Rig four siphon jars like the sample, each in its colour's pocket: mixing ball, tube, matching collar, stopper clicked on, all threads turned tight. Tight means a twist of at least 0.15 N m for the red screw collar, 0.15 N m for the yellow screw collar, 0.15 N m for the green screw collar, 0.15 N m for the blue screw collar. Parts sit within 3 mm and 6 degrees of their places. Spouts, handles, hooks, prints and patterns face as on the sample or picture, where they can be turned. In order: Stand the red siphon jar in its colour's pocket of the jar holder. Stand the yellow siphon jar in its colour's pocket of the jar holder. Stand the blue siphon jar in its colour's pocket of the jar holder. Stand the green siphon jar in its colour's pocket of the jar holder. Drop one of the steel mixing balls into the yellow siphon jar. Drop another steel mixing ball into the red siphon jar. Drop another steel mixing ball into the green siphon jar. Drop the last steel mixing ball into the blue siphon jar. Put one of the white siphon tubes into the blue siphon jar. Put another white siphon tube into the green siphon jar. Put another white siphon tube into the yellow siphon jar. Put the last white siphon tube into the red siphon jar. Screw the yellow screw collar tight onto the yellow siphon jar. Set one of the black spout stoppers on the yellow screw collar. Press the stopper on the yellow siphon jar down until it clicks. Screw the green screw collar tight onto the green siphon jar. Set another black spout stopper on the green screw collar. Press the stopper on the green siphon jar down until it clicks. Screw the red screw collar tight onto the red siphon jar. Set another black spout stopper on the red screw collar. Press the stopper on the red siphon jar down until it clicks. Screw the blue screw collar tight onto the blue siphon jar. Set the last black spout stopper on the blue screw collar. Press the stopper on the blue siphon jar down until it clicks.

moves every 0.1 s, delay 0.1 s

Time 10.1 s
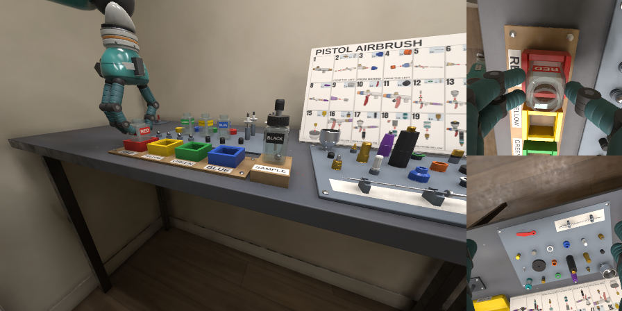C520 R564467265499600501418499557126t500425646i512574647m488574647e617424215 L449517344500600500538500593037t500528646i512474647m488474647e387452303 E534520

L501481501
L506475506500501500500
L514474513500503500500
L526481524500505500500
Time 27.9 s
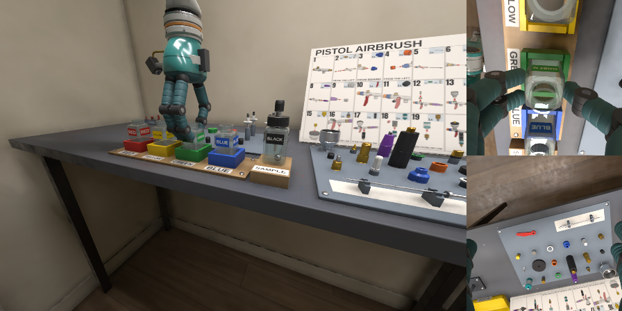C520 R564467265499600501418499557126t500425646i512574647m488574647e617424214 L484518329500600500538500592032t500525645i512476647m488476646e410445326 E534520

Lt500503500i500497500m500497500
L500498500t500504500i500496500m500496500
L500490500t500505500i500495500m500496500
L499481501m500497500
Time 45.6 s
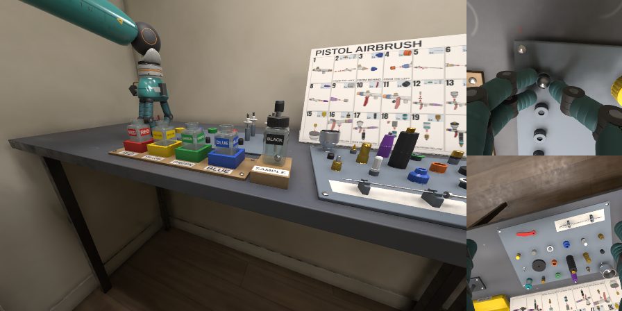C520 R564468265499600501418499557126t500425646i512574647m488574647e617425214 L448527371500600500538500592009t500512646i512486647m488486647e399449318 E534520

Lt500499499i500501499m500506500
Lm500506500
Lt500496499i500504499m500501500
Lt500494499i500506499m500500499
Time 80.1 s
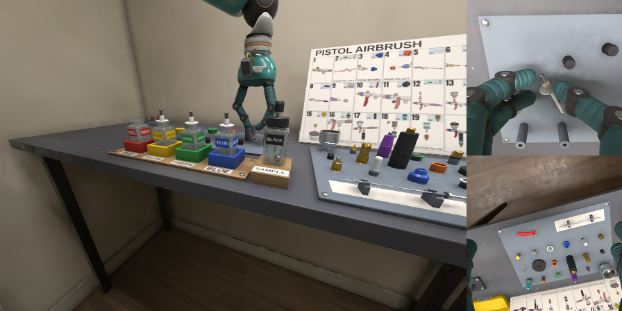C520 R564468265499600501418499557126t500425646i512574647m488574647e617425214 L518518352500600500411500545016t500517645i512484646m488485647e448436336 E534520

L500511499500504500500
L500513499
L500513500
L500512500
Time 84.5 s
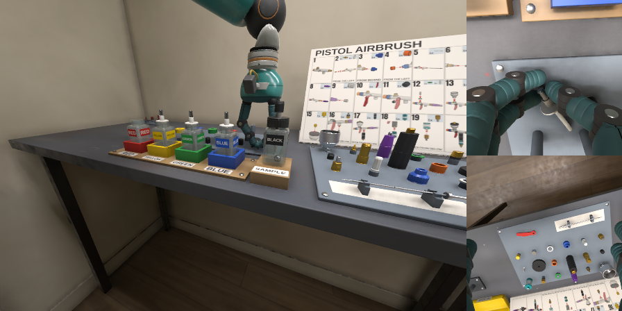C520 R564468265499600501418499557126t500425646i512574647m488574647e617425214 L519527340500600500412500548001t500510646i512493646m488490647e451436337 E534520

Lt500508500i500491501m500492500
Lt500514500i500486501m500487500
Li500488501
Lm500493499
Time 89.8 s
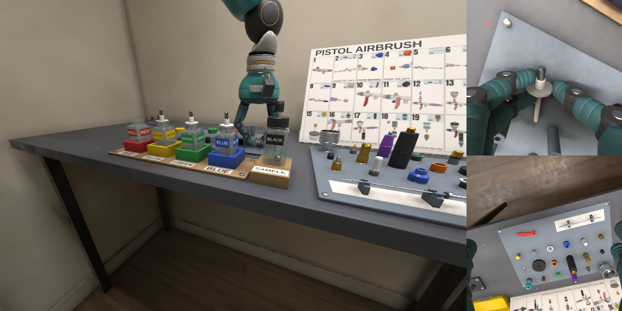C520 R564468265499600501418499557126t500425646i512574647m488574647e617425214 L518527346500600504400500499013t500516646i512485647m488485647e464420327 E534520

Lm500502499
Li500505498
hold
hold
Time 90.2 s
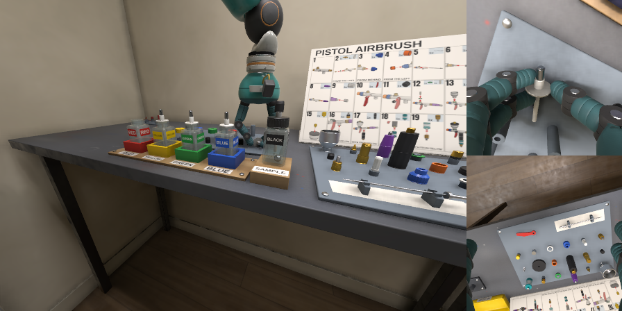C520 R564468265499600501418499557126t500425646i512574647m488574647e617425214 L518527346500600504400500499012t500514646i512485647m488484646e464420327 E534520

hold
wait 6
L500497500
L500494500501500500500
L500493499
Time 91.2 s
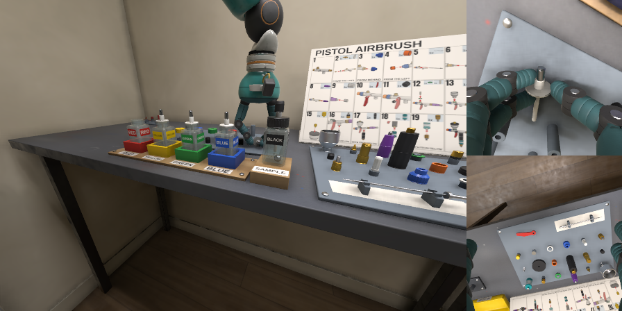C520 R564468265499600501418499557126t500425646i512574647m488574647e617425214 L518526346500600504400500499012t500514646i512485647m488484646e464419327 E534520

L500494499
hold
hold
hold
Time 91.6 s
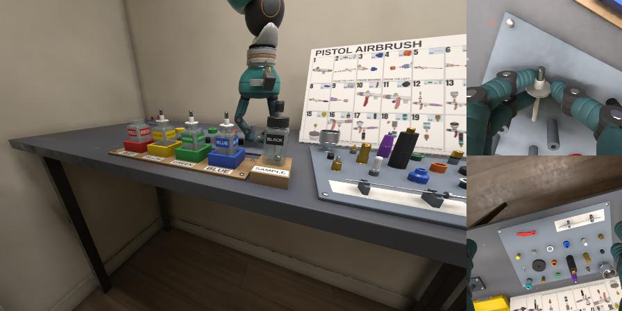C520 R564468265499600501418499557126t500425646i512574647m488574647e617425214 L518524346500600505400500499012t500514646i512485647m488484646e463418326 E534520

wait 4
L500485498
L500469498e483490494
L500462499e478493496
L499463500e478497498
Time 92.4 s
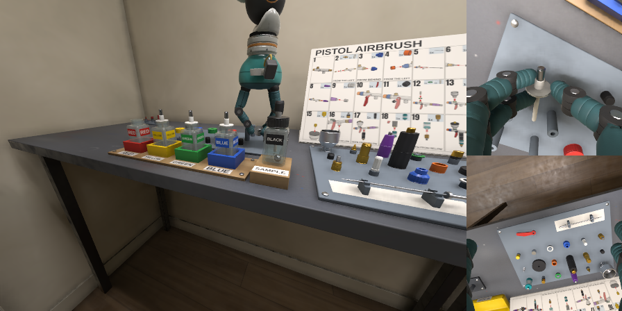C520 R564468265499600501418499557126t500425646i512574647m488574647e617425214 L518518345500600505400500499012t500514646i512485647m488484646e460416325 E534520

L500463500e480499499
L501463500e483500500
L500464500e486500500
L497467500499499500500e485504501
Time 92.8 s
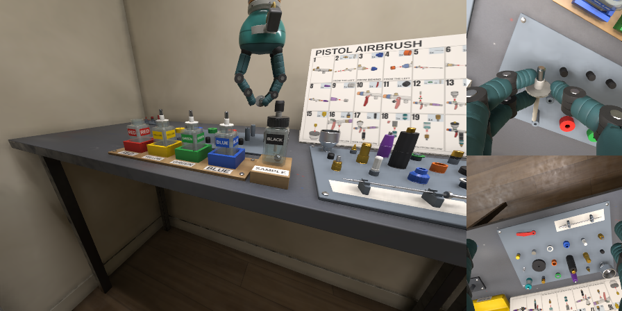C520 R564467265499600501418499557126t500425646i512574647m488574647e617424214 L518501345500600505400500499012t500514646i512485647m488485646e451415325 E534520

L481480500492495499500e472517508
L463494501484491499500e459530513
L455500502481489498500e454536511
L454501502481489497500e455536505
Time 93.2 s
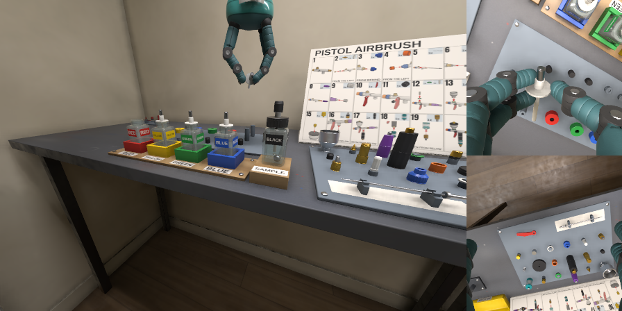C520 R564468265499600501418499557126t500425646i512574647m488574647e617424214 L510491345501600493400500491012t500514646i512485647m488484646e438422328 E534520

L454501501480489497500e458529498
L454501500481489496500
L454501500481488495500
L454502500481489494500
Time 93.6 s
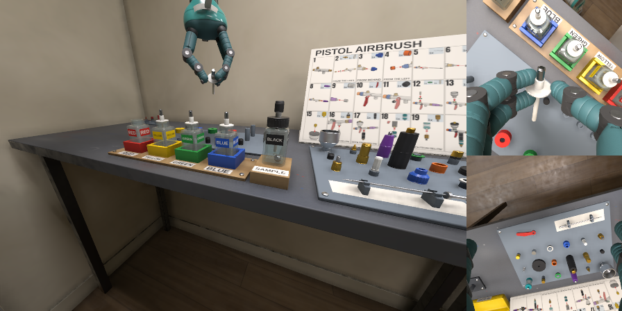C520 R564468265499600501418499557126t500425646i512574647m488574647e617424214 L490492345510593465403501474012t500514646i512485647m488484646e419435327 E534520

L454501500482489493500
L454501500482489493500
L454502500482489492500
L454503499483489491500
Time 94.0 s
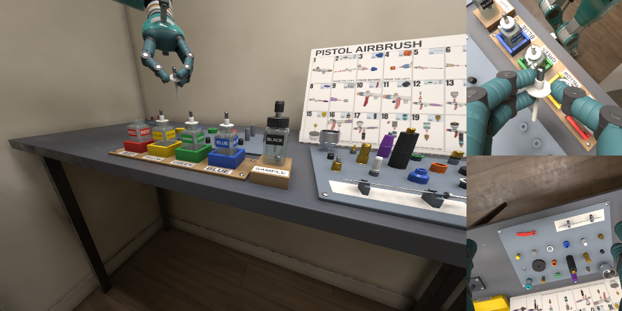C520 R564468265499600501418499557126t500425646i512574647m488574647e617425214 L469492345527578444410500457012t500514646i512486647m488484646e404445321 E534520

L453502499484489491500
L456502499485490491500
L474501499491494494500
L492500500497498498500
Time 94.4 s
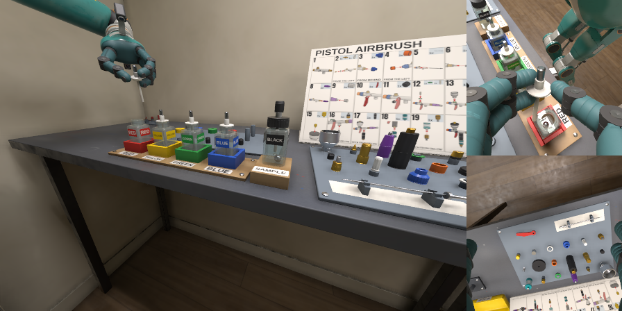C520 R564468265499600501418499557126t500425646i512574647m488574647e617425214 L449492344547557433418500442012t500514646i512486647m488484646e395450314 E534520

hold
L501500500
hold
hold
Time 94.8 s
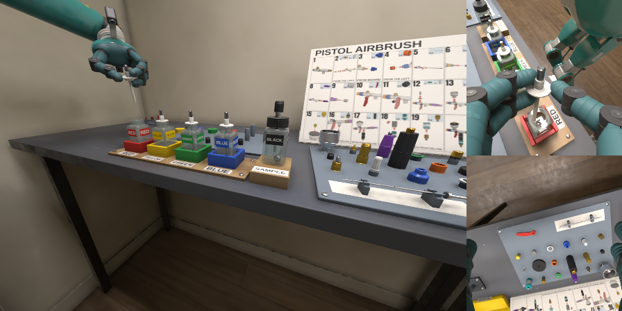C520 R564468265499600501418499557126t500425646i512574647m488574647e617425214 L447492344550554432419500441012t500514646i512486647m488485646e394451313 E534520

hold
L501500501i500504499m500504499
hold
hold
hold
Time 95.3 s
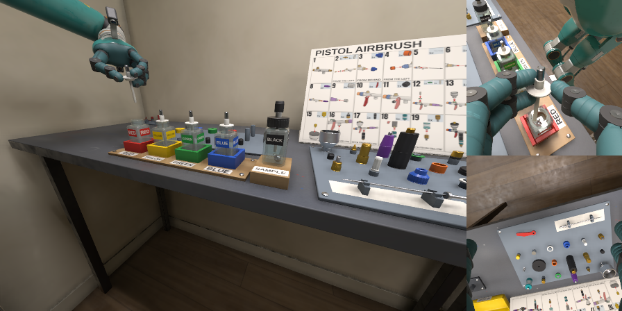C520 R564468265499600501418499557126t500425646i512574647m488574647e617425214 L447492344549554432419500441012t500514646i512485647m488485646e395451313 E534520

L499504499496500497500
L499509499492500494500
L498511499491500493500
L498510498491500494500
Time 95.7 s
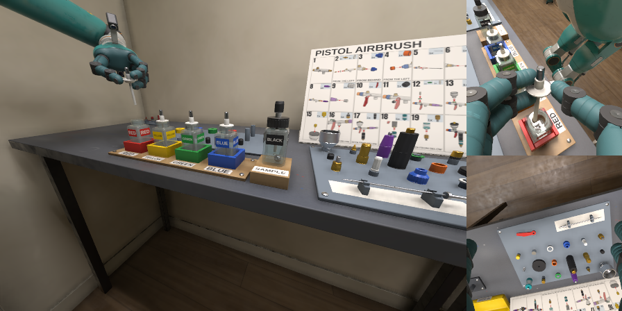C520 R564468265499600501418499557126t500425646i512574647m488574647e617425215 L447494344552548429419500441012t500514646i512485647m488485646e396450315 E534520

L498510498492500494500
L499510499492500494500
L499511499495500496500
L500511499
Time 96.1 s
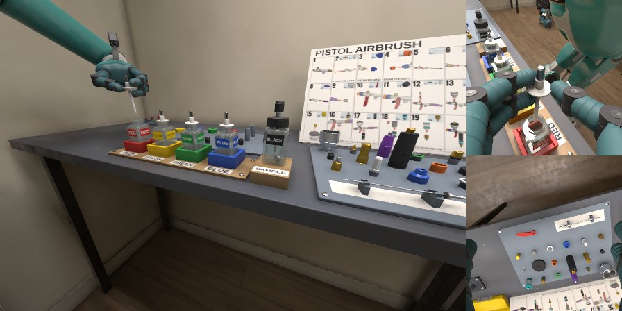C520 R564468265499600501418499557126t500425646i512574647m488574647e617425214 L447498343555533424419500441012t500514646i512485647m488485646e401450320 E534520

L500511500e501504503
L500511500
L500510501
L501509503
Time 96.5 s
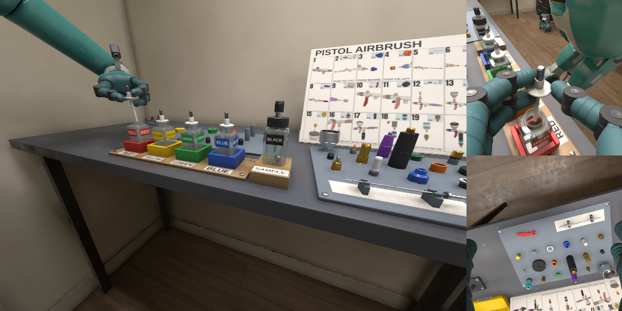C520 R564468265499600501418499557126t500425646i512574647m488574647e617425214 L446503343556531423419500441012t500514646i512485647m488485646e402452322 E534520

L500509503
L500508503
L501506502
L500504501
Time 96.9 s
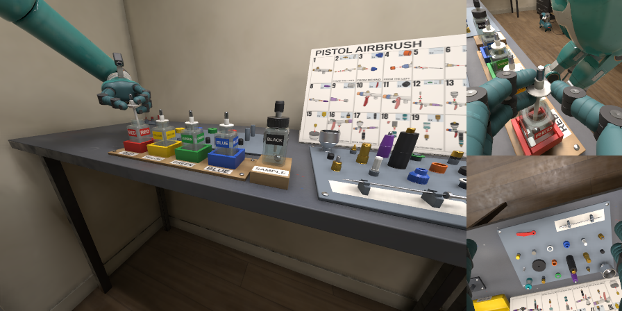C520 R564468265499600501418499557126t500425646i512574647m488574647e617425214 L447507344556531423419500441012t500514646i512485647m488485646e405453324 E534520

L500503500
hold
L500500500
hold
